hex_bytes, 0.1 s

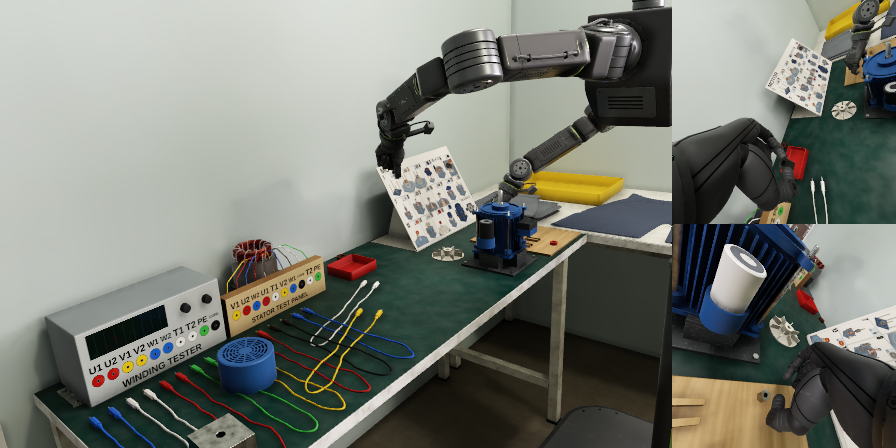R 468 573 1679, 0 100 0, -97 0 -25, 13, tips 14 22 90, 14 57 92, 5 37 62, -8 34 55, -18 33 50. L 128 306 1347, 0 100 1, 9 1 -100, 4, tips 14 -27 90, 15 -48 92, 5 -38 52, -9 -35 47, -18 -35 42. Base. Camera 627, -2 29 96, 100 8 0

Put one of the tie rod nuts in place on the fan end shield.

7FE8008707F2803821D72800800800800800800800800800800800800800800800800800800800800800FFF800800800800800800800800800800800800800800800800800800
